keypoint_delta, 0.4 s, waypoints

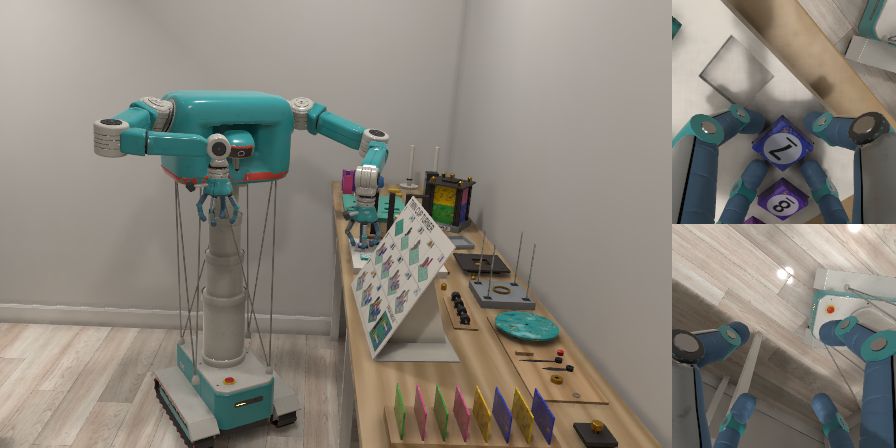R -315 538 1773, 1 100 0, 11 0 99, 67, tips 0 -40 123, 41 0 123, 0 40 123, -40 0 123. L 124 630 1904, 1 100 -1, -100 1 -4, 41, tips 0 28 123, 28 0 124, 0 -27 123, -28 0 123. Base. Camera 665, 2 29 96, 100 -6 0

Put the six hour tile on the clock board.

R500500500500500495501500504i499500500m500500500r500500500 L526379557504501483498500516t500500500i501500500m500500500r499500500 B500500500
